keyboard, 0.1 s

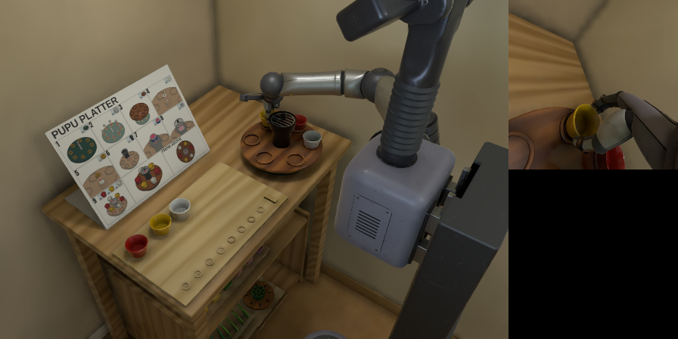R 49 881 1205, 0 100 0, 11 0 99, 48, tips 13 9 104, 20 70 105, 5 69 105, -9 36 47. Base. Camera 975, 0 68 73, 100 0 0

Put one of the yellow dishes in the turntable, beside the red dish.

> f2 x15
